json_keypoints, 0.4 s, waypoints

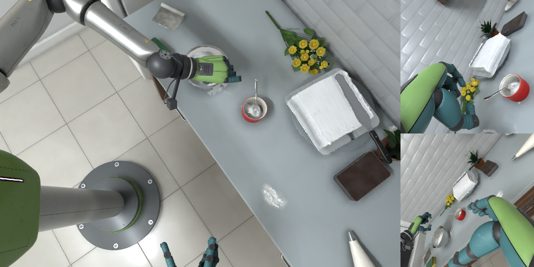R 502 -122 281, 0 99 -15, 97 -3 -23, 96, tips 15 -12 123, 21 106 124, 4 106 125, -13 107 122, -28 104 102. L 650 326 202, 46 19 -87, -88 25 -41, 21, tips 17 -22 106, 17 -72 107, 7 -43 74, -10 -40 66, -21 -39 59. Camera 549 -17 969, 1 23 -97, 100 -9 -2
{"right": {"points": [502.1, -240.9, 298.9, 445.4, -120.4, 294.1, 558.3, -124.1, 267.9], "thumb": [14.9, -12.0, 123.1], "index": [21.1, 105.6, 124.2], "middle": [3.9, 106.3, 125.3], "ring": [-12.6, 106.7, 121.6], "little": [-28.2, 104.3, 102.2]}, "left": {"points": [594.7, 303.3, 305.7, 632.2, 330.8, 193.2, 667.8, 320.7, 210.0], "thumb": [17.0, -21.8, 106.2], "index": [16.8, -71.9, 107.4], "middle": [6.5, -43.2, 74.3], "ring": [-9.6, -40.3, 66.4], "little": [-21.2, -38.9, 59.1]}}

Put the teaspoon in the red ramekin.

{"right": {"points": [502.3, -240.8, 298.8, 445.6, -120.3, 293.9, 558.6, -124.1, 267.7]}, "left": {"points": [586.1, 305.5, 308.9, 626.6, 330.1, 196.7, 662.1, 319.6, 214.8], "thumb": [17.0, -21.8, 106.1], "index": [16.2, -71.7, 107.2], "middle": [6.6, -43.2, 73.7], "ring": [-9.6, -40.4, 66.3], "little": [-21.1, -39.5, 58.6]}}
